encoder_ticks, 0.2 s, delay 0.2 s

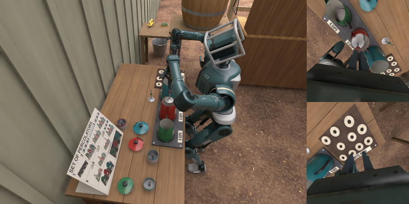R joints 126 91 -108 116 -82 107 -131, 330 -431 221, -1 0 -100, -39 -92 1, 26. L joints 123 36 -92 114 -58 95 -64, 342 105 309, 0 1 -100, 60 -80 -1, 7. Torso joints 370. Base. Camera 347 1012 1103, 8 -69 -72, -99 -12 0
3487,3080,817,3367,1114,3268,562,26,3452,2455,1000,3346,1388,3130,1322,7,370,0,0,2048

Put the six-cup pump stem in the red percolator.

3486,3080,816,3366,1114,3267,561,26,3447,2425,1005,3330,1383,3121,1327,0,370,0,0,2048
